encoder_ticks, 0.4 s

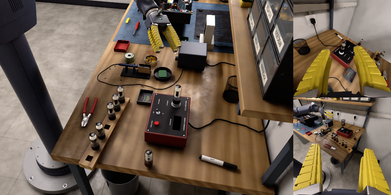R joints 4 38 47 133 -112 117 -54, 379 -376 1157, 54 77 -36, 79 -60 -11, 110. L joints 42 58 -46 113 -131 39 18, 667 254 1050, 72 -56 -40, -49 -83 27, 66. Camera 1008 -489 1609, -36 60 -72, 86 51 0
2095,2477,2581,3561,776,3380,1437,110,2529,2708,1522,3332,557,2491,2252,66

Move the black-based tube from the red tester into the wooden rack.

2094,2476,2581,3561,776,3380,1436,110,2700,2584,1423,3279,377,2818,2300,50
